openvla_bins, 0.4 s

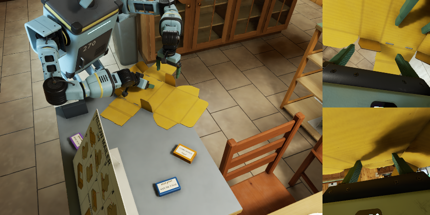R -85 -130 1414, 40 4 91, -84 -39 39, 80. L 36 -190 1384, -3 67 74, -85 -40 34, 108. Base. Camera 946, -1 -69 -72

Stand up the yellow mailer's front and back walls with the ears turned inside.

128 128 128 128 128 128 185 117 125 134 132 124 132 249 128 128 128
